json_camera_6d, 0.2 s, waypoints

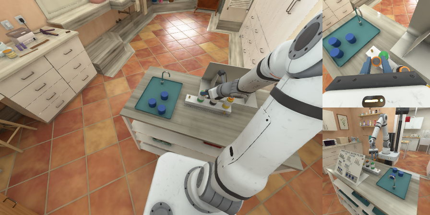R 265 -91 721, -32 -6 95, 88 -38 28, 29. Camera 1551, 0 -58 -81
{"arm": {"position": [0.265, -0.091, 0.721], "rotation": [-0.340, -0.925, -0.169, 0.885, -0.375, 0.276], "gripper": 0.029}}

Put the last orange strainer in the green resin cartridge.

{"arm": {"position": [0.268, -0.099, 0.727], "rotation": [-0.340, -0.925, -0.169, 0.885, -0.375, 0.276], "gripper": 0.024}}
